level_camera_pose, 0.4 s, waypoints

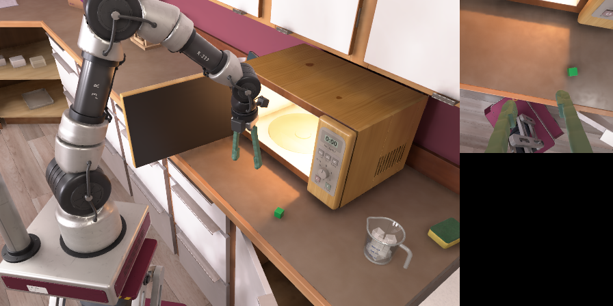R 51 689 873, 6 99 10, 85 0 -53, 58. Camera 885, 0 61 79, 100 0 0
R513672468506599510585500447058

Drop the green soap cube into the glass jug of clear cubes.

R533690457511599513576500435058
